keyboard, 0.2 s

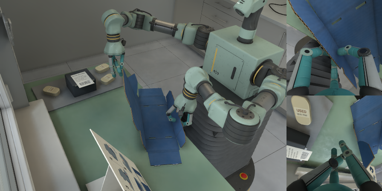R -102 702 1038, 6 98 -20, 58 -20 -79, 33, tips 0 34 130, 16 15 157, -16 8 155. L 180 809 820, -21 98 -2, -97 -21 -12, 14, tips 0 17 133, 11 -6 133, -13 -7 133. Base. Camera 839, 2 63 78, 100 -4 0

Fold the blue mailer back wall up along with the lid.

R> x1 L> a1 x10 thumb 0 -3 0 index -3 2 0 middle 3 2 0
